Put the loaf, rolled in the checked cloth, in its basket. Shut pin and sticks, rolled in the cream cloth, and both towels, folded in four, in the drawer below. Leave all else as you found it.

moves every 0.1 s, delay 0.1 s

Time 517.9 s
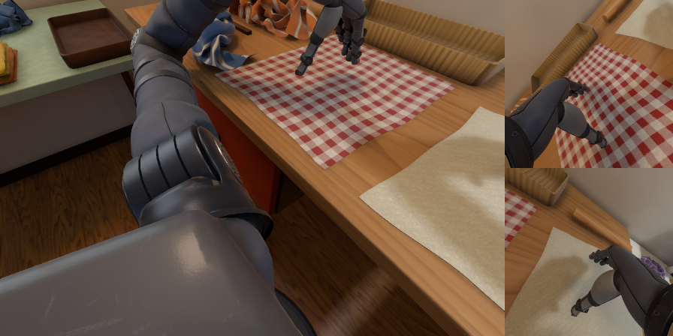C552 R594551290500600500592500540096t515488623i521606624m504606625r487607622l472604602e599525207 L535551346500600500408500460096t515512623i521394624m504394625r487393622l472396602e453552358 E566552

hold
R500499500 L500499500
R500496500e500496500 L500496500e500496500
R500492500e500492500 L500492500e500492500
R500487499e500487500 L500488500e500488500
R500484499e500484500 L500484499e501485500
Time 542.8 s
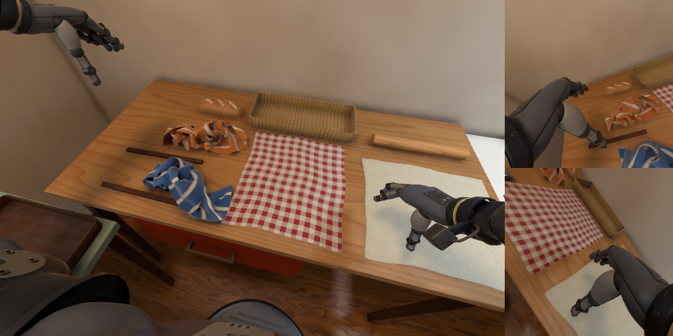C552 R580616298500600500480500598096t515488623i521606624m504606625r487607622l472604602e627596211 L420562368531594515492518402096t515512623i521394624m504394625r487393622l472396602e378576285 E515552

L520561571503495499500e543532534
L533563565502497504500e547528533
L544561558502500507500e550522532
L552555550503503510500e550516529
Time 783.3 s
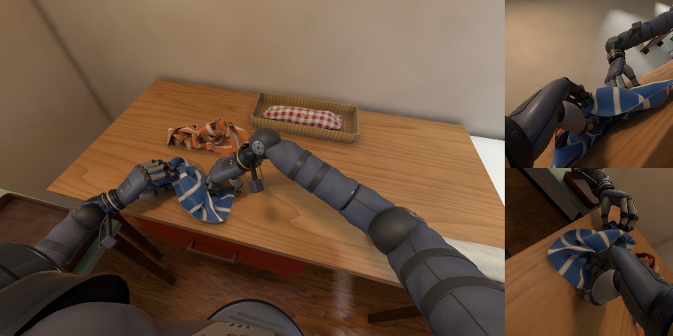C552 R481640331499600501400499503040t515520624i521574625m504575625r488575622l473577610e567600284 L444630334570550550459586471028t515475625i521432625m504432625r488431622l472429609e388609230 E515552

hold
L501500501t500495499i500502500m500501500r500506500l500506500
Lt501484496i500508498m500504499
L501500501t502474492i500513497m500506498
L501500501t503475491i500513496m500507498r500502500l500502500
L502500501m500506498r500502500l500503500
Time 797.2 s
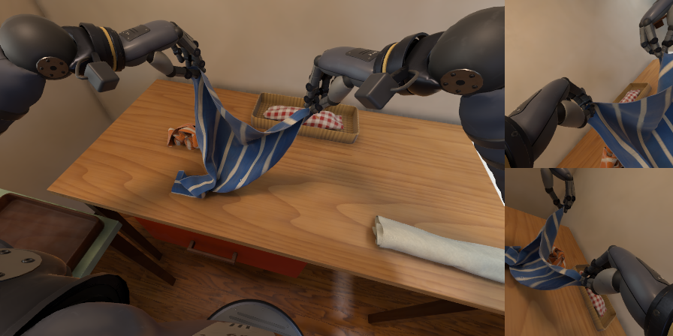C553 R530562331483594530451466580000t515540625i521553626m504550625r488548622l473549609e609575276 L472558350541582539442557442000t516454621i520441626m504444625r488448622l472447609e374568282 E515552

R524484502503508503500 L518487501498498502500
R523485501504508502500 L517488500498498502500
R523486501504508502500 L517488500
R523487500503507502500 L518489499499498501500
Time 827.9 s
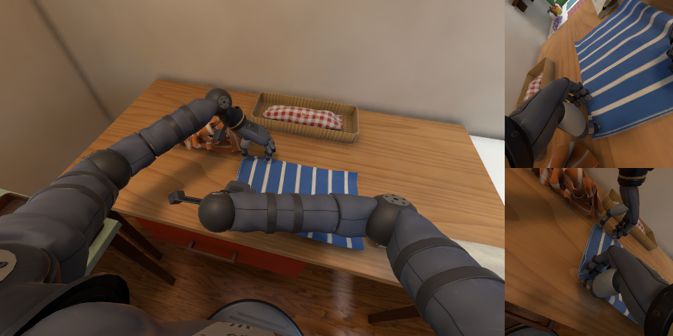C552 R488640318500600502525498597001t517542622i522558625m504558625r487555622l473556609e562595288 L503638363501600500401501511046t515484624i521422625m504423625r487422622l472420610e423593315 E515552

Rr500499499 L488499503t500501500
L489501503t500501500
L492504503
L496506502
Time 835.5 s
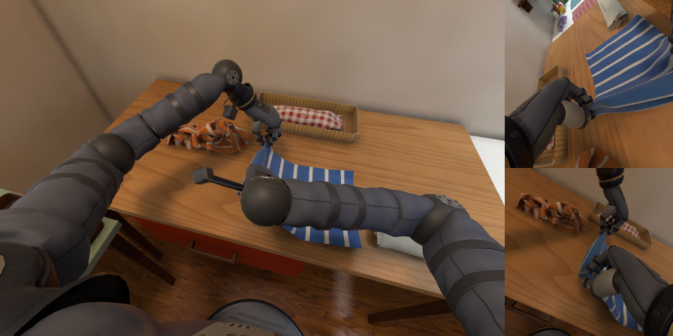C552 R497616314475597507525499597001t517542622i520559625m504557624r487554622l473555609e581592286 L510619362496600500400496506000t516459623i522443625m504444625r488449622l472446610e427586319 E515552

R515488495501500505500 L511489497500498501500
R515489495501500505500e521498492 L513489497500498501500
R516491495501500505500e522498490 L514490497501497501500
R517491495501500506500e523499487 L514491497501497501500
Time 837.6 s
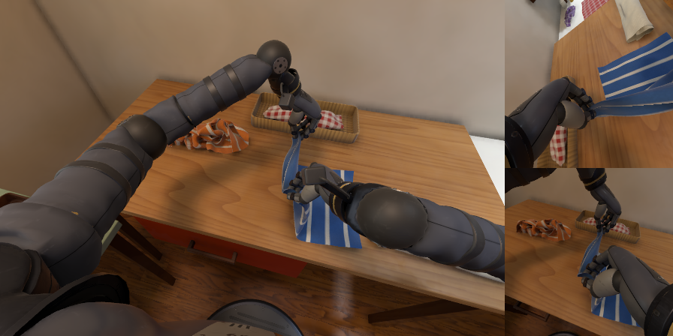C553 R522605307451586513525499597001t517542622i520559625m504558625r487554622l473555609e614590262 L532608357490599502401490493000t515459623i520443625m504444625r488449622l472447610e445579324 E515552

R511511498501499505500 L514506497501498501500
R513513498502499506500 L516507497501498501500
R514513498502499507500 L516508497501498502500
R515513497502499507500 L516508497501498502500
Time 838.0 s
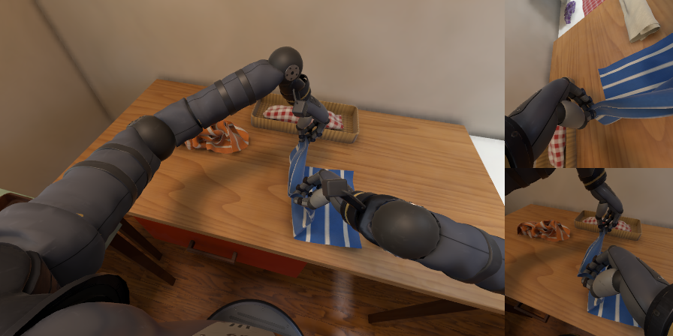C552 R527609307445582515524499597001t517542622i520559625m504558625r487554622l473555609e620591251 L538611356488599503401488491000t515459623i520444625m504444625r488449622l472447610e449580324 E515552

R515513497502500507500 L516508497501497501500
R515513497502500507500 L516508497501497501500
R515512497502499506500 L516508497501498501500
R515512497502499506500 L515509498501499502500
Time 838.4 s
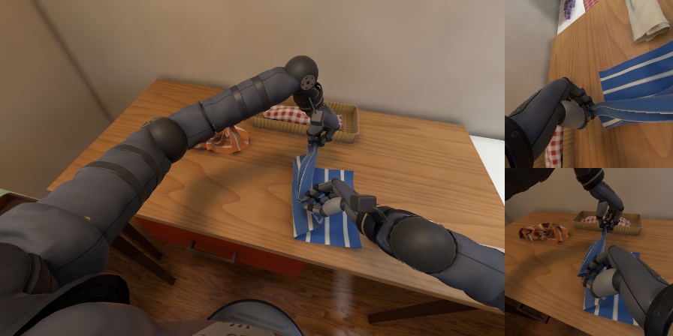C552 R533614306437576517523498597001t517542622i520559625m504558625r487554622l473555609e627590236 L545614355485599504402486487000t515459623i520444625m504444625r488449622l472447610e456580324 E515552

R515512498502499506500 L515510497501499502500
R515511498502500505500 L516510497
R516511497502500505500 L516510497500499501500
R516510497502499506500 L515510497501499502500
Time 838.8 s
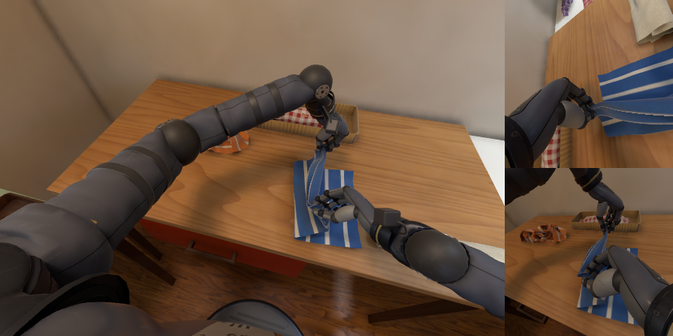C552 R539618305431570518522496597001t517542622i520559625m504558625r487554622l473555609e631586225 L551618354483598505402484486000t515459623i520444625m504445625r488449622l472447610e462581323 E515552

R516510497502499506500 L515510497501499502500
R515510497502500505500 L515511498501499502500
R515510497502500505500 L514511498e515498497
R515510498502499505500 L514511497501499501500e514497497
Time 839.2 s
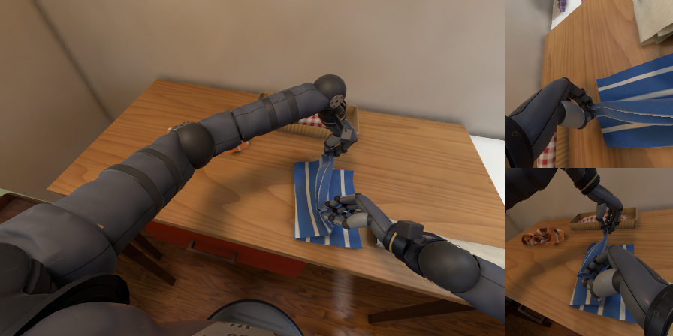C552 R545622304425563520522495597001t517542622i520559625m504558625r487554622l473555609e633582216 L558623353480598505403481484000t515459623i520444625m504445625r488449622l472447610e469581321 E515552

R515510498502499505500 L514511497501499501500e514495497
R515510498502500505500 L514512497501499502500e515492497
R515510497502500506500 L513512497501499502500e516490498
R513510497502499506500 L512512497501499502500e515491497
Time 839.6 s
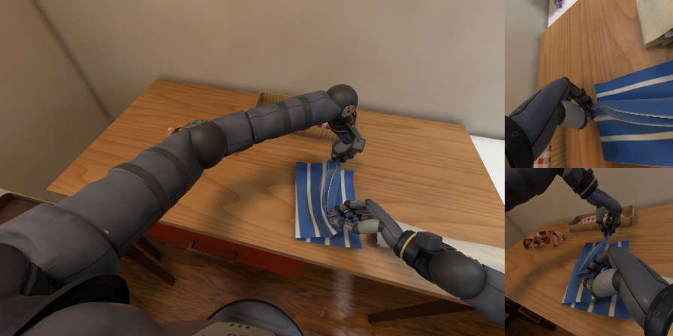C552 R552626303420557521521494597001t517542622i520559625m504558624r487554621l473555609e634579210 L563628351477597506404478483000t515459623i520444625m504445625r488449622l472447610e476578319 E515552

R512509497502499505500 L511511498e514492497
R509507498501500504500 L508509498500499501500e511494497
R507505498501500503500 L506506499e508496497
Le504497499
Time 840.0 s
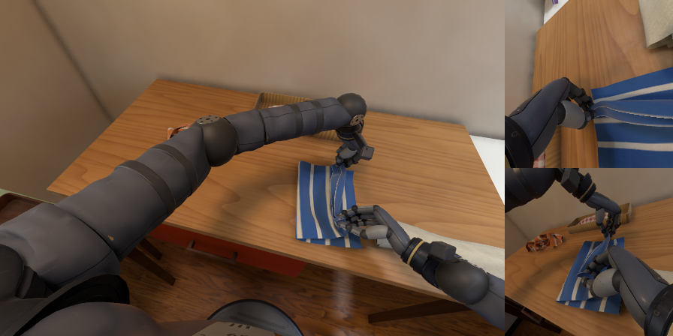C552 R556629302416550522521493598001t517542622i520559625m504558624r487554621l473555609e633580206 L567632350475597507405476481000t515459623i520444625m504445625r488449622l472447610e481575318 E515552

hold
hold
hold
hold
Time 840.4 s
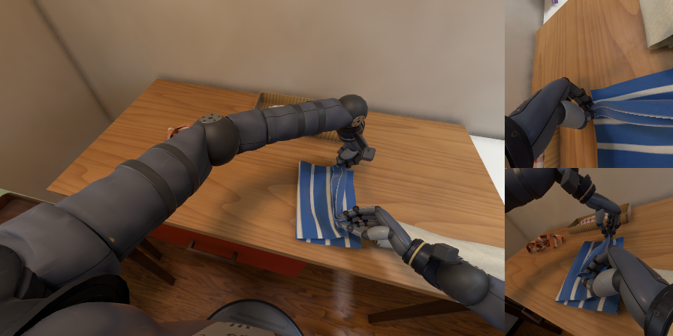C552 R557629302416550522521493598001t517542622i520559625m504558624r487554621l473555609e633580205 L568633350475597506405477481000t515459623i520444625m504445625r488449622l472447610e482574318 E515552

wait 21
R496497500500500499500 L498497500
R492494501499500497500 L496494501e495493504
R487491502498500496500 L492491502500500499500e489489508
R484489503498501495500 L489489502500500498500
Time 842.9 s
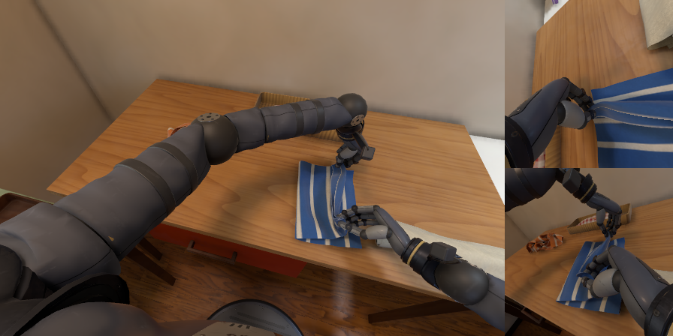C552 R555628302417551522521493598001t517542622i520559625m504558624r487553621l473555609e633580206 L567632350475597507405477481000t515459623i520444625m504445625r488449622l472447610e481573319 E515552

R481487503498501494500 L487488502499500498500
R479486503498500493500e502499519 L486486503499501498500
R478487503498500493500 L485486503499501498500
R478489503497500494500 L485487504499501498500
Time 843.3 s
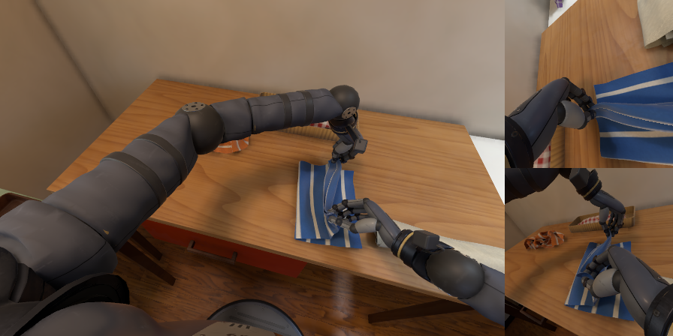C552 R548624303422559521521494598001t517542622i520559625m504558624r487553621l473555609e634580212 L562626351478597506404479482000t515459623i520444625m504445625r488449622l472447610e474570322 E515552

R478490503497500494500 L484487504
R478490503497500493500 L483487504499501499500
R477492503497501492500 L482488504499501498500
R477493503497501492500 L482488504499501497500
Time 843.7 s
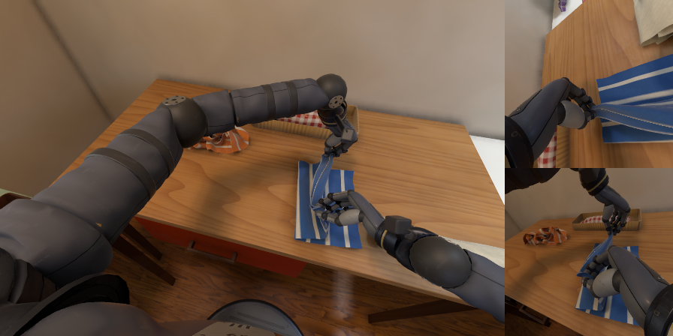C552 R539619305428567519521496598001t517542622i520559625m504558624r487554621l473555609e632584222 L556621353480598505403481484000t515459623i520444625m504445625r488449622l472447610e466569325 E515552

R476493504497501492500 L481487505499502497500
R476493504496501492500 L480487505499503498500
R475494503496501491500e480515543 L480487505499503498500
R475495503497501491500e476512545 L479487505499502498500
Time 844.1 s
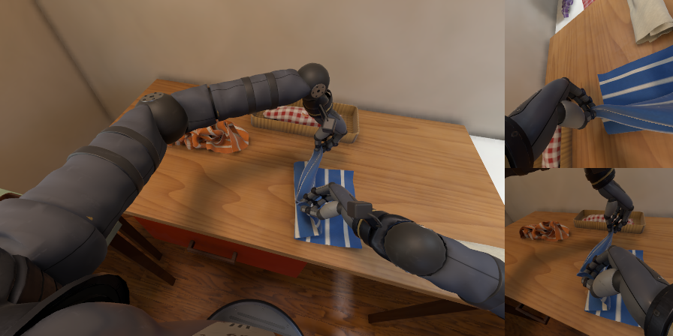C552 R530617306437576517523497597001t517543622i520559625m504558625r487554622l473555609e626592237 L548616354484599505402485487000t515459623i520444625m504445625r488449622l472447610e456569327 E515552

R475495504497501491500 L478488506499502498500
R475496505496501491500 L477489506499502497500
R475497504496501491500 L477493506499503497500
R475499504496501491500 L478496506498503497500
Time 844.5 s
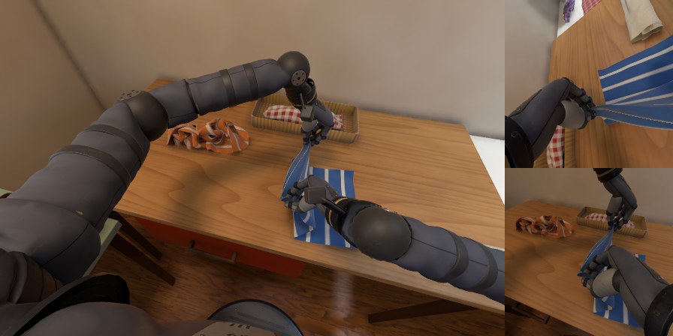C552 R521615308448584514524499597001t517543622i520559625m504558625r487554622l473555609e615596255 L539611356487599504401488491000t515460624i520444625m504445624r488449622l472447610e447568327 E515552

R476501504496501491500 L478498506499502498500
R476504504497500491500 L478500506499502498500
R476507504497500491500e467499528 L478503506499503498500
R477510504497500491500 L478505506499503498500
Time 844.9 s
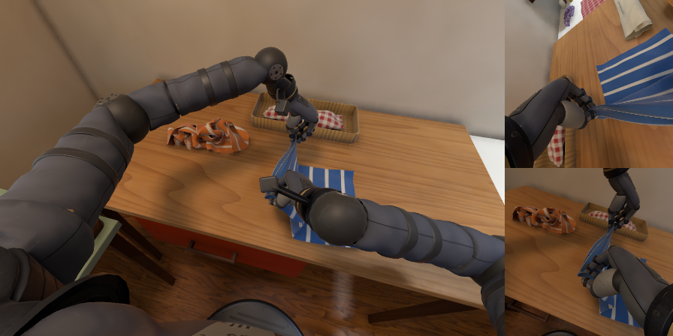C553 R512615310460591511525499597001t517543622i520559625m504558625r487554622l473555609e601597270 L530611358491600503401491495000t516459624i520444625m504445624r488449622l472447610e438570327 E515552

R478512504497500491500 L479506506499502498500
R480513504497500492500 L480506506499502498500
R484511503498500494500 L485506505500502499500
R489508502499500496500 L490505504500501499500
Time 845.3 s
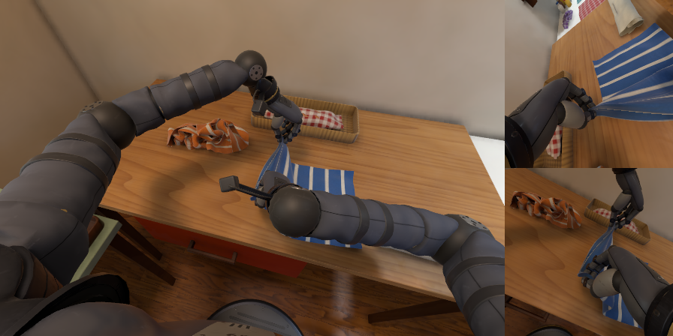C553 R504620312473596507525500597001t517543622i520559625m504558625r487554622l473555609e588597279 L521613360494600502400494499000t516459624i520444625m504445624r488449622l472447610e430572325 E515552

R494505500 L495502502
hold
L501499501
L501499502500500500500
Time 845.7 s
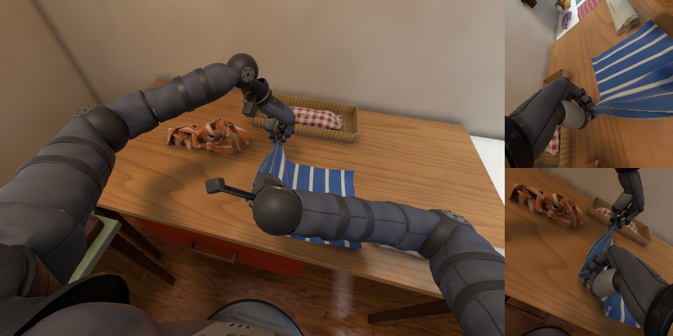C552 R501622313477597507525499597001t517543622i520559625m504558625r487554622l473555609e584597281 L518615360495600501400495500000t516459623i520444625m504445624r488449622l472447610e428573324 E515552

hold
hold
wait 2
R502499499499500502500 L504497500
R506497498500500504500 L508495500501499501500
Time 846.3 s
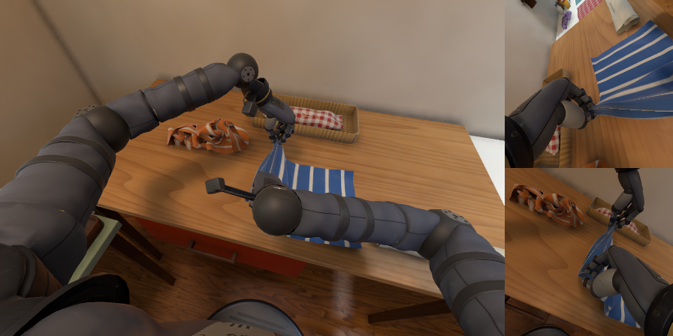C552 R501622313477597507525499597001t517543622i520559625m504558625r487554622l473555609e584597281 L518615360495600501400495500000t516459623i520444625m504445624r488449622l472447610e428573324 E515552

R511495496501500507500 L512493499
R515494495501500508500 L516491498501498501500
R517493494501500509500e528500484 L519491497501498502500
R518494494501500510500 L520493497501498502500
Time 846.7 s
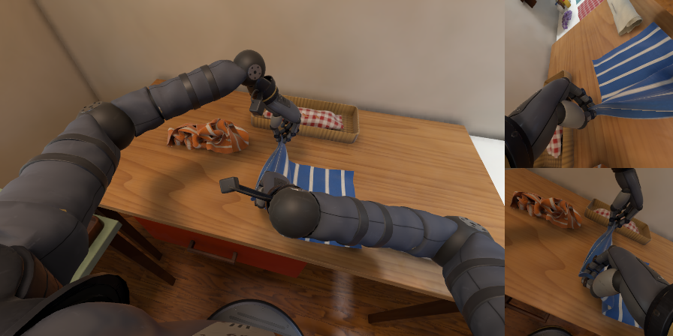C552 R505619312470595508525499597001t517543622i520559625m504559625r487554622l473555609e590598277 L522613360493600502400493499000t516459624i520444625m504445624r488449622l472447610e431572325 E515552

R519495494501500510500 L520495498501497502500
R519497494501500510500 L520496498501497502500
R519498494502499511500 L521498497501497502500
R520500494502499511500 L521500497501497502500
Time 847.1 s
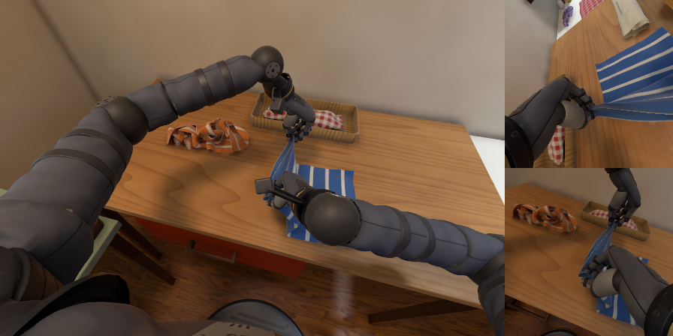C553 R513617310458590511525500597001t517543622i520559625m504559625r487554622l473555609e603598268 L530611358490599503401490495000t516460624i520444625m504445624r488449622l472447610e439570327 E515552

R521500494502499510500 L521501498501497502500
R521500495503499510500 L521502498501497501500
R520501495503499511500e530491460 L521504497502497501500
R519502495503499511500 L520505497502497502500
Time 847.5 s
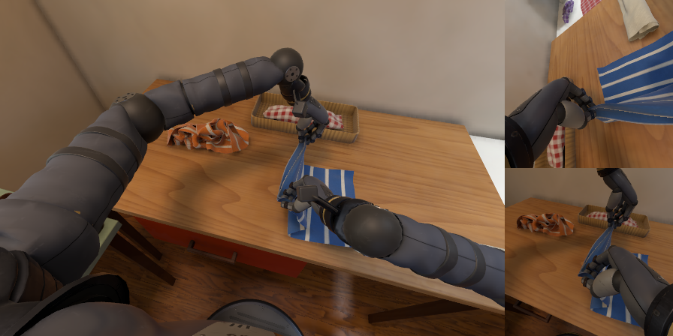C552 R521616308446583514523499597001t517543622i520559625m504559625r487554622l473555609e616597253 L538611356487599503401487492000t516460624i520444625m504445624r488449622l472447610e447569327 E515552

R519502495503499510500 L520505498501497502500e521494500
R519502495502499508500 L519506498501497502500e520496499
R518505495502499508500 L518508498501498502500e521500498
R517508495502499508500 L517511497501498502500e520503497
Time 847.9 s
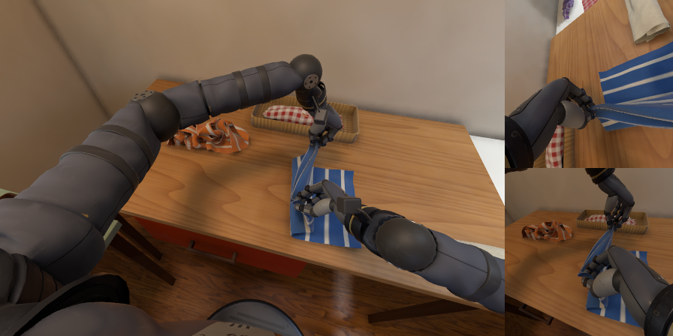C552 R529616307436575516522498598001t517543622i520559625m504559625r487554622l473555609e626592238 L546614355484599504402484488000t515460624i520444625m504445624r488449622l472447610e455568327 E515552

R516509496503499508500 L517512497502498502500e519501497
R516509496503499507500 L517513498502498502500
R517511496502499507500 L517514498501498502500
R516511496502499508500 L517514498501498502500
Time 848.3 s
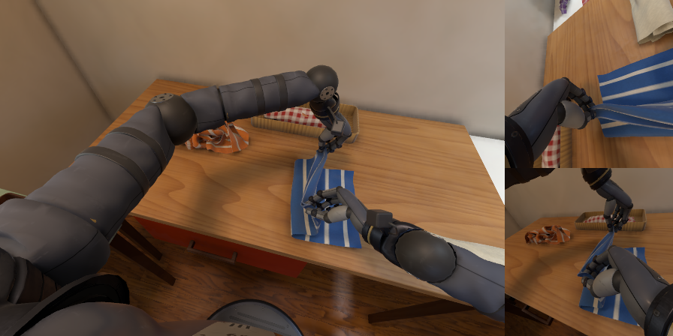C552 R535619305428567518521496598001t517543622i520559625m504559625r487554622l473555609e630587226 L553619354480598505403481485000t515460624i520444625m504445624r488449622l472447610e463569326 E515552

R515511496502499507500 L516514498
R515511496502499506500 L516514498501499501500
R514512496502499506500 L515514498501498501500
R514513496502499507500 L515514498501498501500
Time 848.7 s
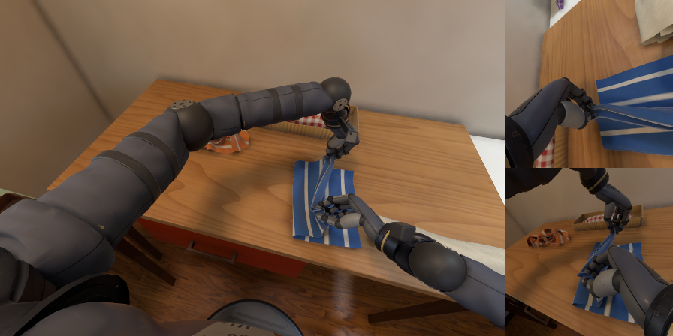C552 R542623304422560519520495598001t517543622i520559625m504559625r487554622l473555609e632584217 L559625352478597506404479483000t515460624i520444625m504445624r488449622l472447610e471571323 E515552

R513513496502500506500 L514514498501499501500
R511512496502500505500 L512514498501500501500
R508510496501499505500 L509511499501500501500
R505508497501499504500 L507508500501499501500
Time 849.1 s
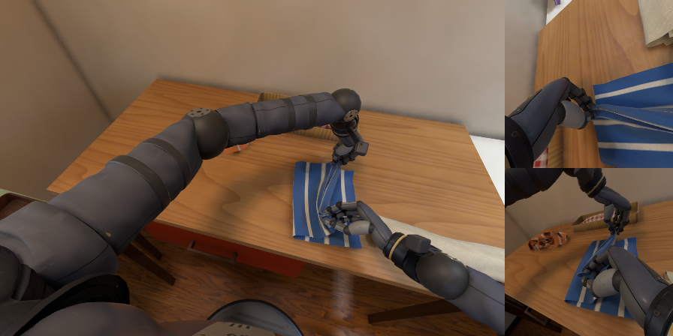C552 R547628303418553521520493598001t517543622i520559625m504559625r487554622l473555609e632585211 L565630351476597506404477482000t515460624i520444625m504445624r488449622l472447610e478573320 E515552

R503504498
hold
L500500501t503474488
hold
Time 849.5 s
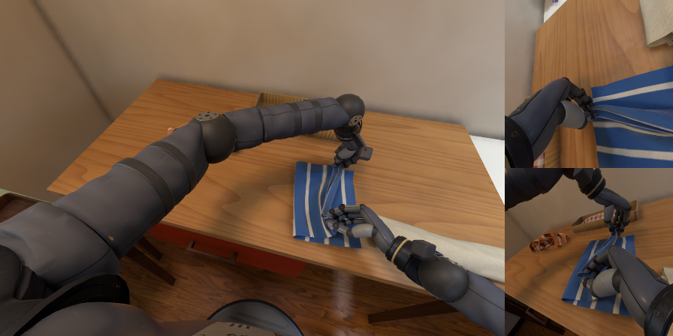C552 R549630303416550521520493598001t517543622i520559625m504559625r487554622l473555609e631586209 L566632351475597506405476481000t515460624i520444625m504445624r488449622l472447610e481573319 E515552

hold
R502498498500500502500 L501499501m500507497
R504495497501500504500 L502498501
R507493495502500506500 L502496500501498500500r500501500
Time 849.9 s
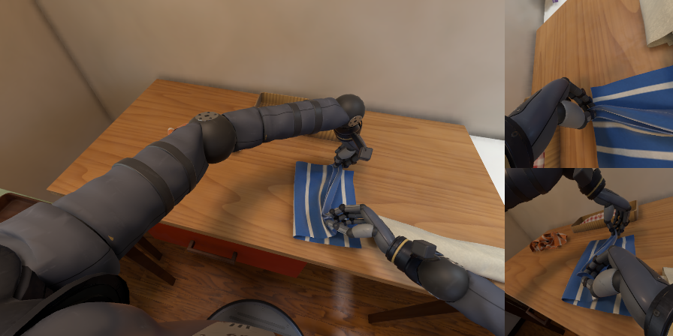C552 R549629303416549521520493598001t517543622i520559625m504559625r487554622l473555609e631585208 L566632351475597507405476481000t515460624i520444625m504445625r488449622l472447610e481573319 E515552

R510491495502500508500 L503495500501498501500
R510491495502499509500 L503496500501498501500
R509493496503499509500 L503497500501498501500
R505496497502500507500t500514494i501488496m501494498r501501500l499502500 L502499501t502481492i500511496m501505498r500498500l500498500
